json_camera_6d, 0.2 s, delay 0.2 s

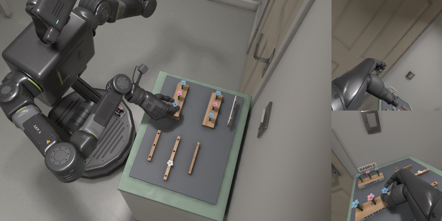R 31 -23 1269, 62 -5 78, 55 74 -39, 9, tips 15 29 124, 15 63 125, 6 44 71, -10 40 64, -21 40 58. L 19 -451 1236, 20 93 -31, -96 25 11, 96, tips 15 12 123, 21 -106 124, 4 -106 125, -13 -107 122, -28 -104 102. Base. Camera 1240, 1 -40 -92
{"right": {"position": [0.031, -0.023, 1.269], "rotation": [0.558, -0.668, -0.493, 0.547, 0.742, -0.387], "gripper": 0.009, "thumb": [0.015, 0.029, 0.124], "index": [0.015, 0.063, 0.125], "middle": [0.006, 0.044, 0.071], "ring": [-0.010, 0.040, 0.064], "little": [-0.021, 0.040, 0.058]}, "left": {"position": [0.019, -0.451, 1.236], "rotation": [-0.179, -0.275, -0.945, -0.963, 0.248, 0.110], "gripper": 0.096, "thumb": [0.015, 0.012, 0.123], "index": [0.021, -0.106, 0.124], "middle": [0.004, -0.106, 0.125], "ring": [-0.013, -0.107, 0.122], "little": [-0.028, -0.104, 0.102]}, "base": [0.000, 0.000, 0.000]}

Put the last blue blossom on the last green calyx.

{"right": {"position": [0.031, -0.023, 1.270], "rotation": [0.558, -0.668, -0.493, 0.547, 0.742, -0.387], "gripper": 0.014, "thumb": [0.016, 0.026, 0.124], "index": [0.015, 0.067, 0.125], "middle": [0.006, 0.043, 0.072], "ring": [-0.010, 0.040, 0.063], "little": [-0.021, 0.040, 0.058]}, "left": {"position": [0.019, -0.451, 1.236], "rotation": [-0.179, -0.275, -0.945, -0.963, 0.248, 0.110], "gripper": 0.096, "thumb": [0.015, 0.012, 0.123], "index": [0.021, -0.106, 0.124], "middle": [0.004, -0.106, 0.125], "ring": [-0.013, -0.107, 0.122], "little": [-0.028, -0.104, 0.102]}, "base": [0.000, 0.000, 0.000]}
